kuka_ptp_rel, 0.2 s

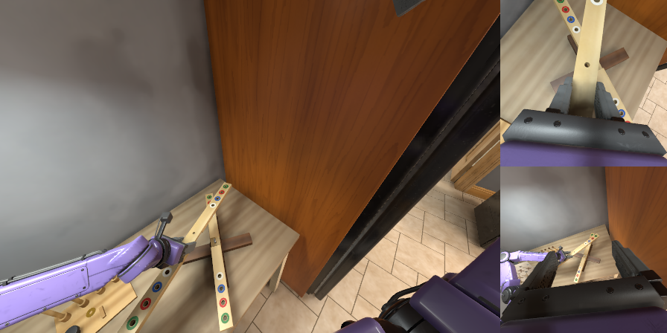R joints -20 123 -84 81 75 130 -22, 344 -275 1607, 67 42 -61, 43 -89 -15, 94. L joints 98 57 67 131 39 57 36, 460 96 1004, 46 -36 -81, -61 -79 0, 40. Torso joints 838. Base. Camera 132 -26 1566, 74 -24 -63, -31 -95 0

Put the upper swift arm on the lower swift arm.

R: PTP_REL {A1 0.11, A2 0.26, A3 -0.08, A4 -0.37, A5 -0.07, A6 0.13, A7 -0.17}
L: PTP_REL {A1 -1.26, A2 -0.47, A3 -0.17, A4 -3.41, A5 8.62, A6 -6.19, A7 -11.53}
L: GRIP(29.6)
SET_torso({t1 -1.2})
